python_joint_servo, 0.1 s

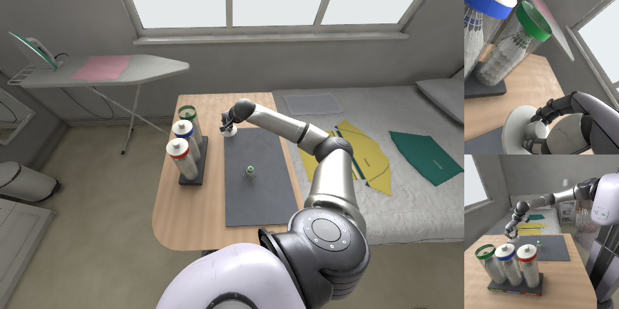R joints 61 55 115 99 53 62 -143, 572 -180 205, 0 0 -100, 99 14 0, 18, tips 13 24 105, 20 54 105, 6 55 105, -8 36 47. Torso joints 835. Base. Head -21 57. Camera 116 -27 734, 50 -19 -84, -36 -93 0
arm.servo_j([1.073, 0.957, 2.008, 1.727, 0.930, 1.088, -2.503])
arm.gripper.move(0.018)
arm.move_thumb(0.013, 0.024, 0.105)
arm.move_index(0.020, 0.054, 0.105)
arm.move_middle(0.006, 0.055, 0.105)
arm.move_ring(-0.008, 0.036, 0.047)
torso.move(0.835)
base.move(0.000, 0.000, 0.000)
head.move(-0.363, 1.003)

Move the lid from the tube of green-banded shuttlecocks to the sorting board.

arm.servo_j([0.930, 0.964, 1.966, 1.704, 0.793, 0.945, -2.418])
arm.gripper.move(0.002)
arm.move_thumb(0.013, 0.032, 0.102)
arm.move_index(0.019, 0.051, 0.104)
arm.move_middle(0.006, 0.049, 0.103)
arm.move_ring(-0.008, 0.035, 0.048)
